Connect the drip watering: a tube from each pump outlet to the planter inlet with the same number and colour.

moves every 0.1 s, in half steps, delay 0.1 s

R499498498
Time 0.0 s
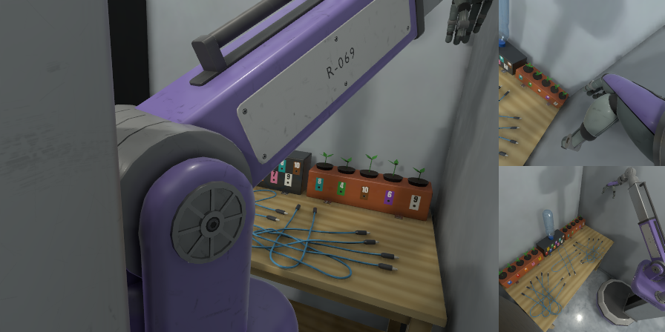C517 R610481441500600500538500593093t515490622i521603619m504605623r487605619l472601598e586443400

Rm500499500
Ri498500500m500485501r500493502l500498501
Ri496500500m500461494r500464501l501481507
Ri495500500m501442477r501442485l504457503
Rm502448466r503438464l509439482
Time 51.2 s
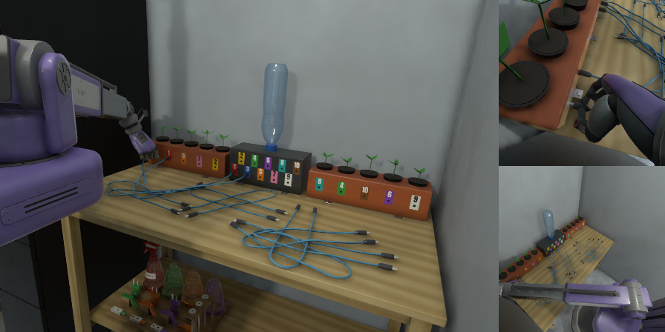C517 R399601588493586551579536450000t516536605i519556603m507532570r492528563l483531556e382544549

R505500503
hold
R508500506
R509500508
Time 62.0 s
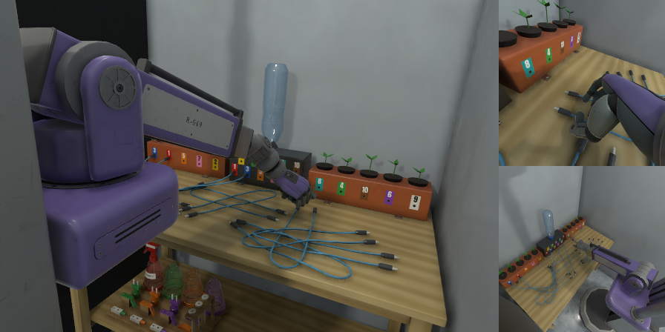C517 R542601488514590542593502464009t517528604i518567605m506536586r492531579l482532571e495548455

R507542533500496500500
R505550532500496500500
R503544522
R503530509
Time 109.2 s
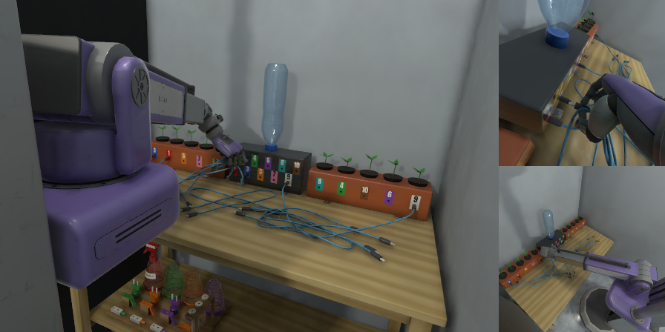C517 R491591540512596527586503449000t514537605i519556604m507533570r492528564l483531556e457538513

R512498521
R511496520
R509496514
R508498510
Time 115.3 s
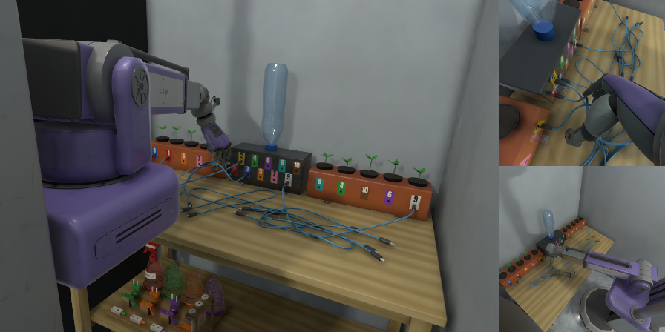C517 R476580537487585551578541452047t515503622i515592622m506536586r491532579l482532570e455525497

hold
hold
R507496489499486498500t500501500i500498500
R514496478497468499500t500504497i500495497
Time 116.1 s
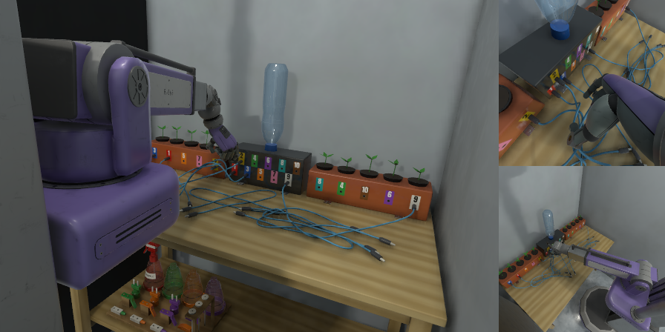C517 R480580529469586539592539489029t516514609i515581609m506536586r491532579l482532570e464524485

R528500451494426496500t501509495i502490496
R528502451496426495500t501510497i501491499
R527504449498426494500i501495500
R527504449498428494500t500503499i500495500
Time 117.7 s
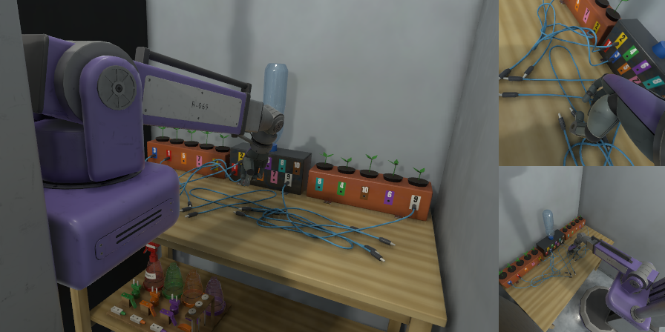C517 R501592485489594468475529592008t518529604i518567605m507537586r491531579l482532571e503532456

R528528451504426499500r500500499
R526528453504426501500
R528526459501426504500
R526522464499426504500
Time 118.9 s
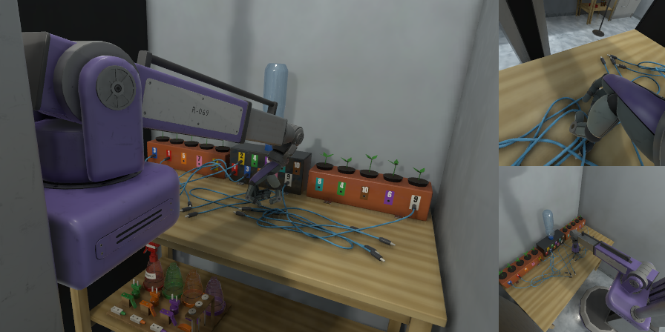C517 R517600476524590464403519482008t518529604i518567605m507537586r491531578l482532571e518545482

R506502511490484501500
hold
hold
hold
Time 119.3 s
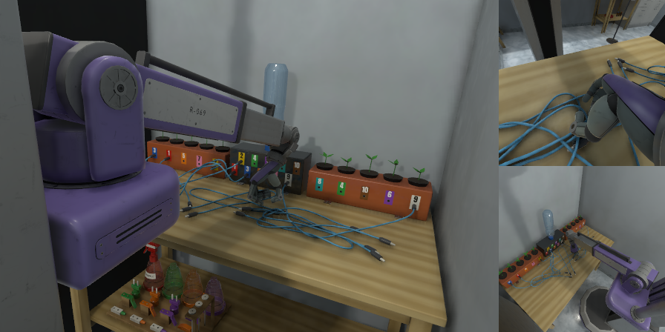C517 R518601477526588461405517475008t518529604i518567605m507537586r491531578l482532571e517546486

B500503500
B500512500
B499525500
B499538500
B499548501
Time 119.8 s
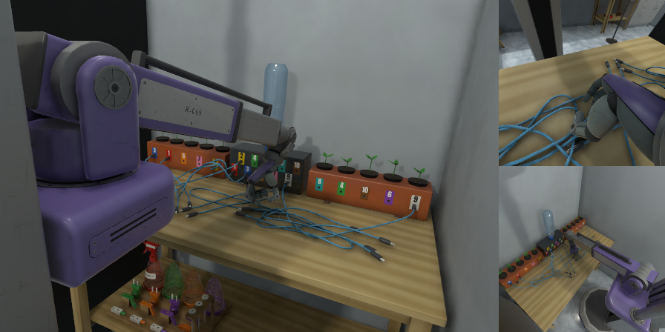C517 R512601479526588461405517475008t518529604i518567605m507537586r491531578l482532571e509546490

B499556501
B498563500
B498566500
B498565501
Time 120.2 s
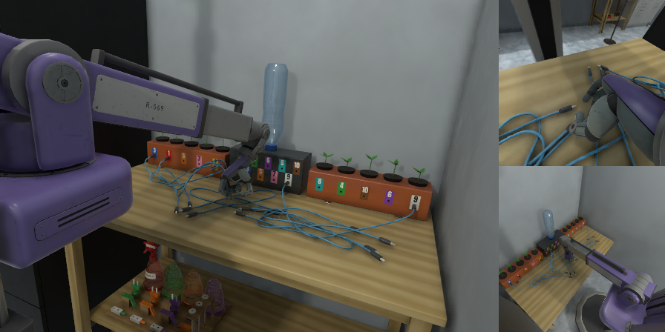C517 R489601488526588461405517475008t518529604i518567605m507537586r491531578l482532571e485546499

B498562501
B498557500
B498549500
B499539500
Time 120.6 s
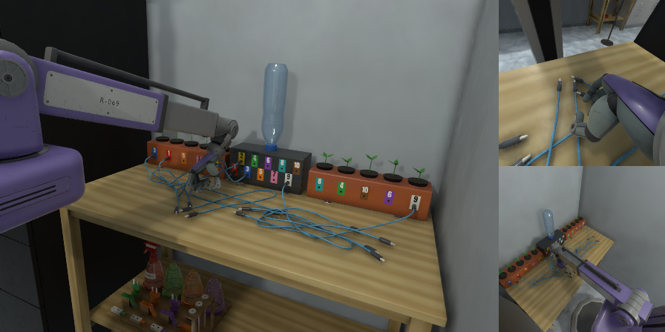C517 R465601497527588461405518475008t518529604i518567605m507537586r491531578l482532571e462546507

B499527500
B500513500
hold
hold
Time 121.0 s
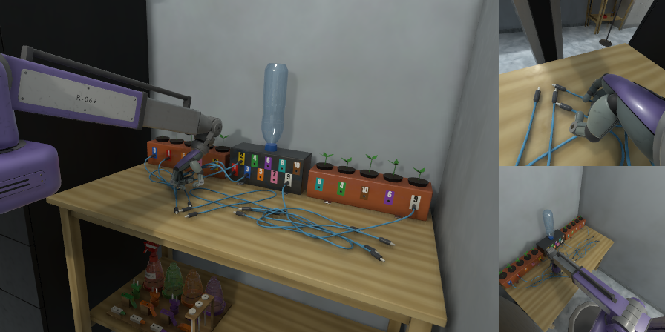C517 R456600500527588461405518474008t518529604i518567605m507537586r491531578l482532571e455546510

hold
hold
R501510485499500503500
R504524469499500504500
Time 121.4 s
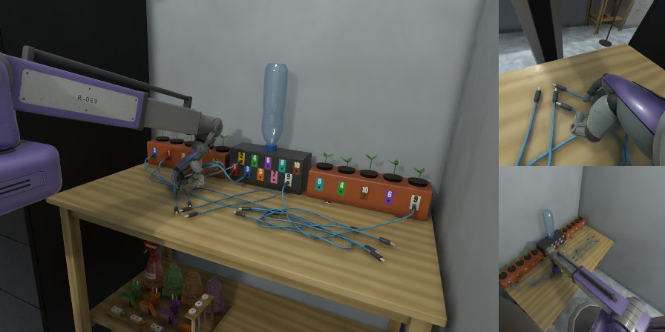C517 R456601500526588461405517475008t518529604i518567605m507537586r491531578l482532571e456547509

R507540460499502509500
R506550460497502511500
R504546473497500509500l501501500
R501534485498500507500
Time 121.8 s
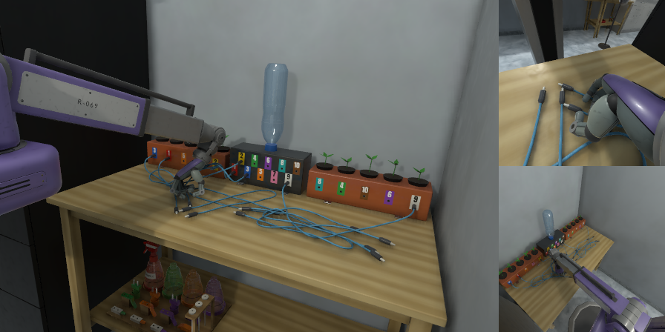C517 R457609493521589460404511475008t518529604i518567605m507537586r491531578l482532571e459556504

hold
R501508497
Rl500500501
Ri499503503
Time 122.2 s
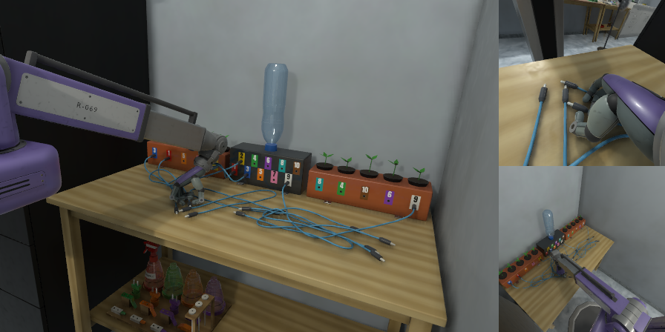C517 R457612492518590459403508475007t518529604i518565603m507537586r491531578l482532571e460558504

hold
Rt500503500i500499502
Rt500505500i500498502
Ri500497502
R504504499t500504500i500497502
Ri500497501
Ri500497501
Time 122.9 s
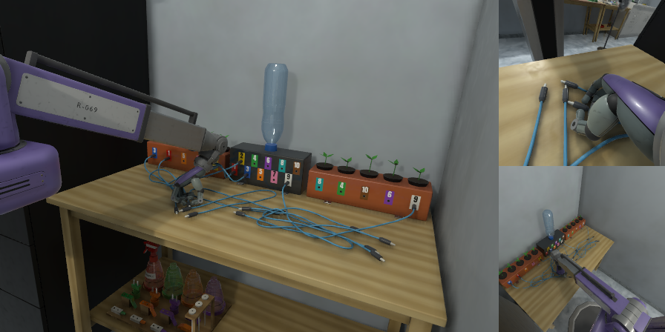C517 R457612492518590459404508475000t518534604i519560603m507537586r491531578l482532571e460558503

Rt500503498i500497499m500499500l501500500
Rt501514492i502487493m500498497r500499496l501500497
Rt503523484i505480484m500498496l502499496
Rt503526482i505478482m500498496r500499496
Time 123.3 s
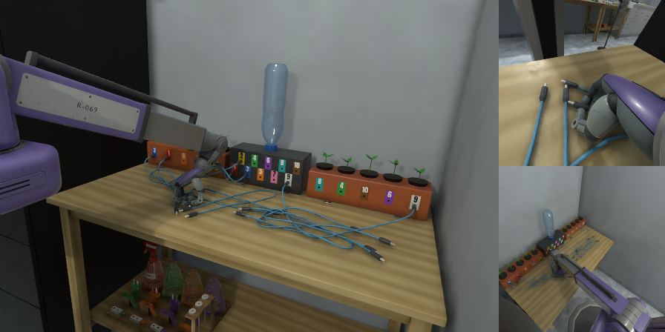C517 R457612492518589459404509475000t518536603i521557602m507535585r491531577l482532569e460558503

R496488495503504497500m500498496r500499496l502499496
R490464489508514491500m500498496r500499496l501499496
R482458479513530489500i505481485m500499496r500499496l501499496
R475476470517552494500t504521485i504483489m500499496r500499496l501499496
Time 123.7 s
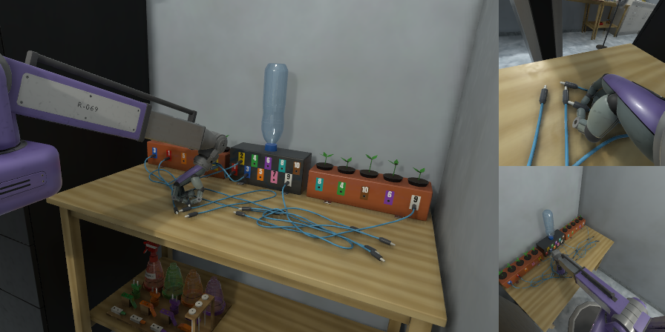C517 R456608491519590461403513481000t517536605i520556602m507533580r492530573l483530564e458552498

R476502472520568497500t503517488i503486491m500499496r500499496l501500496
R477514482518574498500t503518488m500499496r500499496
R477516495515574499500t503520485i504483488m500499496r500499496l500500498
R479510507511574501500t504523482i505481485m500499496r500500496l500500498
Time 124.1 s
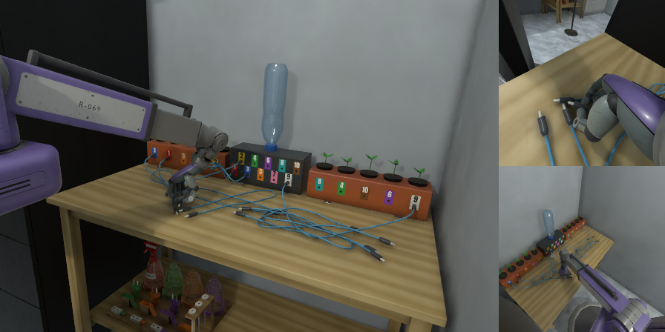C517 R451609487505594467405515528000t517536605i519556602m507532575r492529569l484530559e459550480

R482502521508574499500t504525480i505479483m500500496r500500496
R483496531506576500500t505527477i506478481l500501499
R484492539504576501500m500501498r500500497
R484488546503578503500m500501498
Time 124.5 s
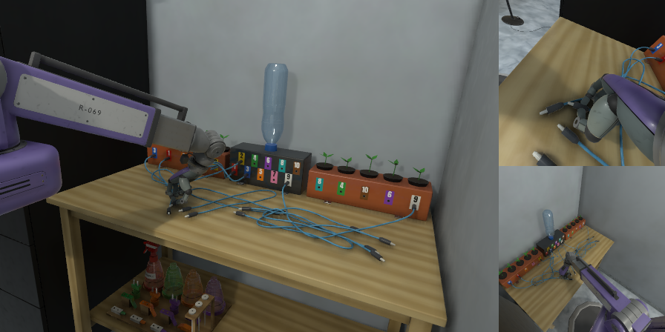C517 R446609492489596472432513572000t517537605i519556602m507532571r492528565l483530557e456550470

R483484550503576503500
R484482554503578503500
R485480556503576503500
R484480558504576505500
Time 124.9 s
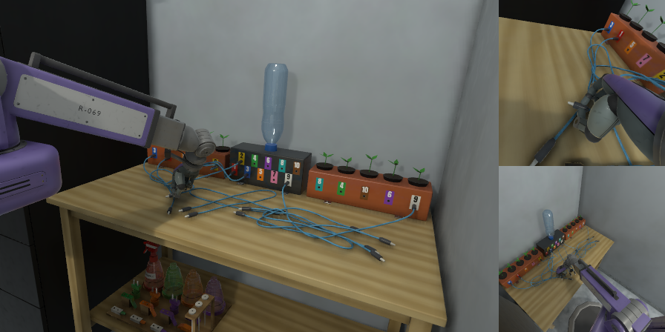C517 R443606502475595483477511597000t517537605i519556603m507533570r492528564l483531556e448547467

R482480561504576505500
R482480561505576503500
R483482563505576503500
R481482563505578503500
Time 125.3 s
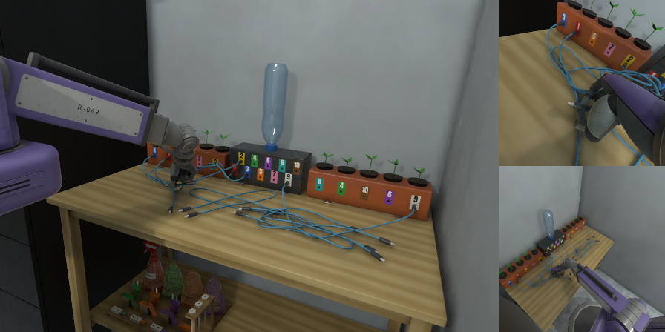C517 R439602515468595500528509596000t517537605i519556603m507533570r492528564l483531556e435544469

R479486562505578503500
R478486560506576500500
R477488563506576500500
R477490563506576500500
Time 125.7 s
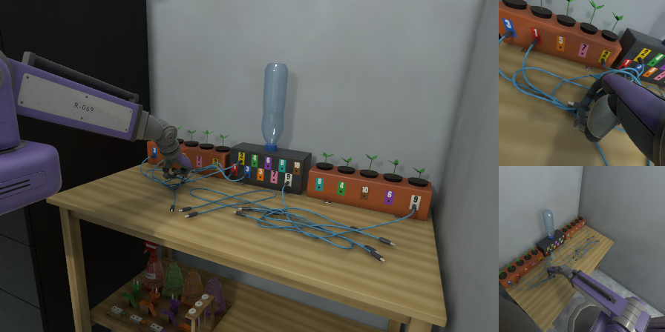C517 R436600527471594520572508568000t517537605i519556603m507533570r492528564l483531556e419543476

R477492565506576498500
R477494565505576496500
R481496568507576496500
R481498570507578496500
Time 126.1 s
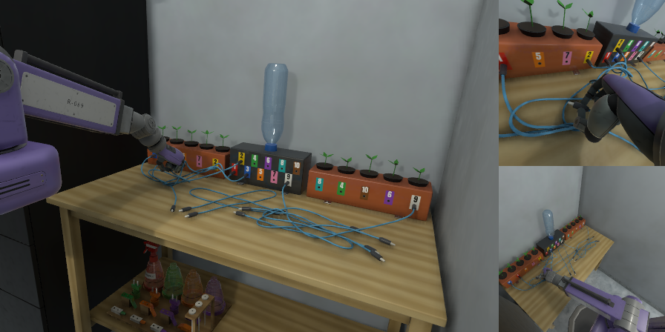C517 R432599540486593535597506524000t517537605i519556603m507533570r492528564l483531556e404544493

R482502573505578496500
R485508581503578495500
R493514578503564495500
R501518565501542497500
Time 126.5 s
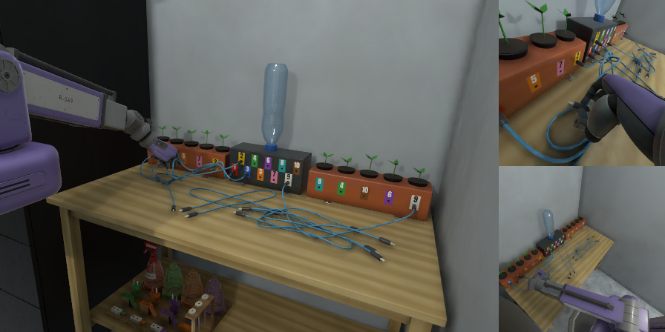C517 R429600555509592539596503472000t517537605i519556603m507533570r492528564l483531556e394548520

R506516542500522500500
R504508520
Rt504524481i505480484r500500498l501500500
R501498497t504520485i504483488m500499498r500500497l500500498
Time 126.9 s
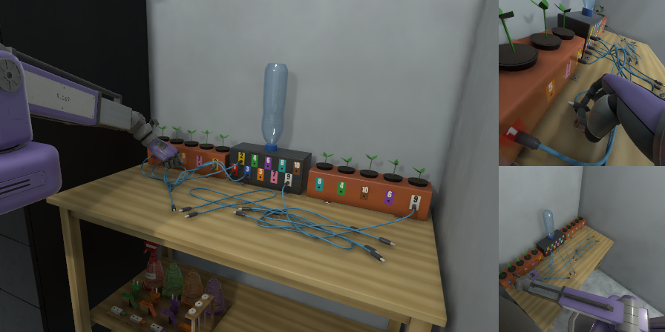C517 R430602563515591538591503458000t517537605i519556603m507533570r492528564l483531556e393550529

Rt503515489i503487492
Rt503514490i503488493m500500499l501500500
Rr499500500l501500501
R502498499
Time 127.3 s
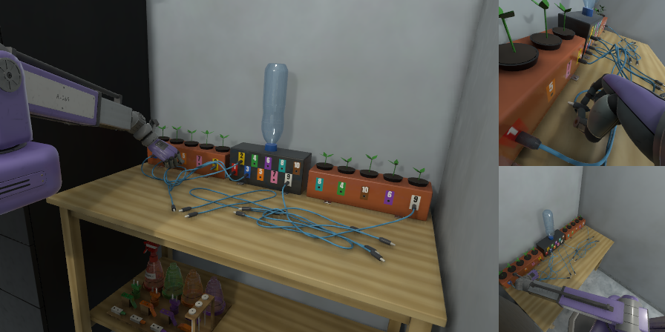C517 R430602563515591538591503458000t517536606i519556603m507532568r492528562l483531555e393550528

R506496513504502499500
R514494529509506497500
R516496535
R514498529504502499500
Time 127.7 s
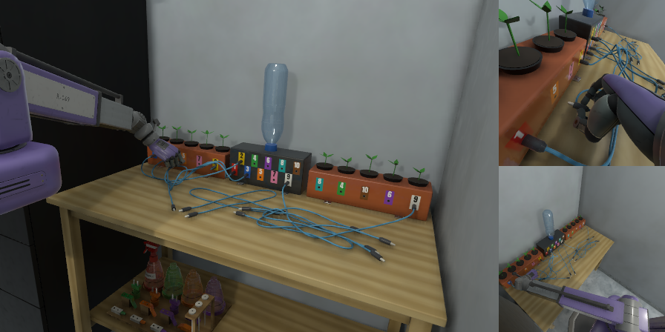C517 R432602567517590541590503456000t517536605i519556603m507532569r492528563l483531555e394550532

R511498520
R508496512
R508496510502500499500
R507498508
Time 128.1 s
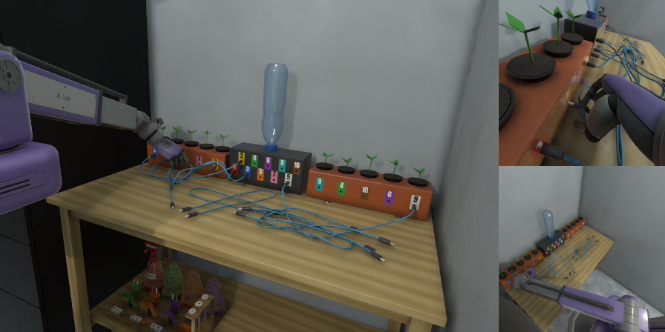C517 R433602571517589541590503456000t517536605i519556603m507532569r492528563l483531555e396551536

R504498507
R503498503t503517488i503486490m500500501r500501500l501500502
Rt504519486i504483488
Rt505522484i505481486
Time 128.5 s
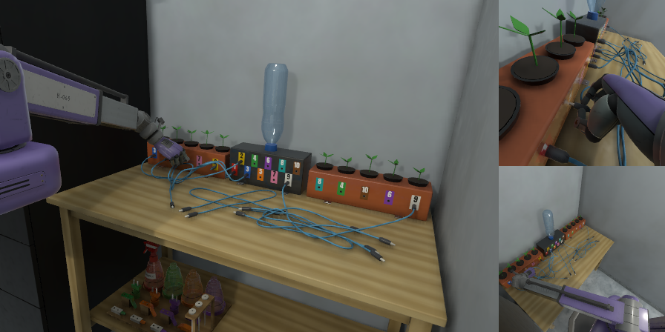C517 R434602572517589542590503456000t516537605i519556603m507532569r492529564l483531556e396551536

Rt505524481i505480483
Rt506527478i506478480
R501500504
R502500506
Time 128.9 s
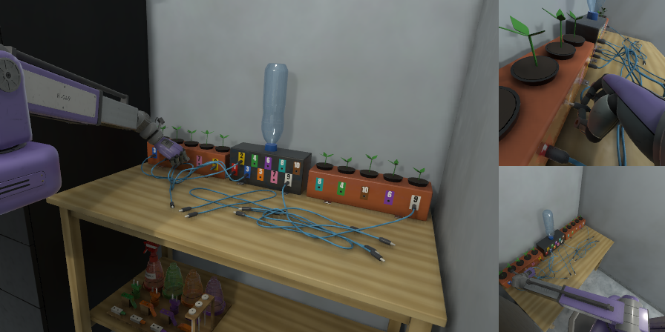C517 R434602572517589542590503456000t515537605i519556603m507532570r492529564l483531556e396551536

R503500508
R503500509
R504500513
R506500519
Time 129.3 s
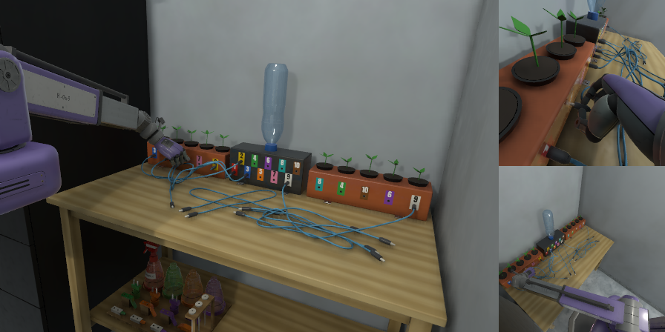C517 R434602573518589542590503456000t515537605i519556603m507532570r492529564l483531556e396551537

R508500523
R507500527
R508502529
R508502529
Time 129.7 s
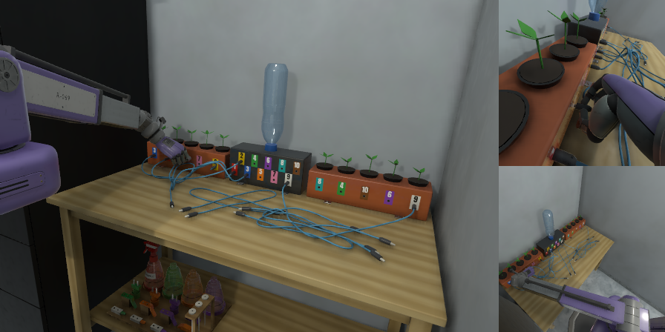C517 R435601575518589542590503456000t511538604i519557603m507532570r492529564l483531556e397551540

hold
hold
hold
hold
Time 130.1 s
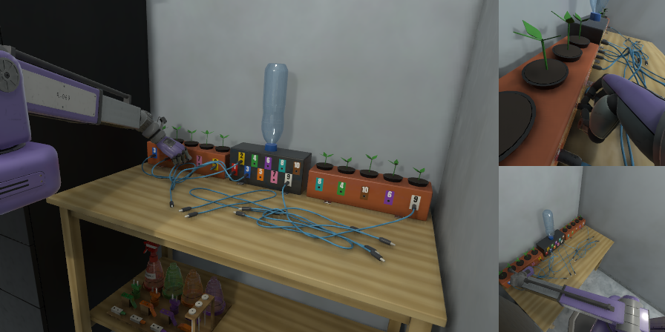C517 R435601576518589542589503455000t510539603i519558603m507532570r492529564l483531556e397551540

R501502508498498501500t507516489i504484489
R496502501t501503499i500497499r500500499l500500501
R496502499t500499500i500501500r499500500l500500501
R496502499r499500500l501500500
R497502499t500499499i500501500r500500499l501500500
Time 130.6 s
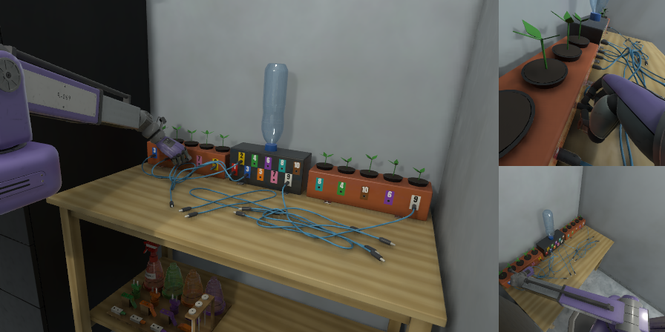C517 R435602576518589542590503456000t510538604i519559603m507532570r492529564l483531557e397551540

R496498495t500499499r501500500
R489480479500492500500t499495499i499503501
R480462458500482500500t503491501i499507501m500501507r500501506l500501504
R469454439500460500500t505492502i499507501m500501511r499501507l500500505
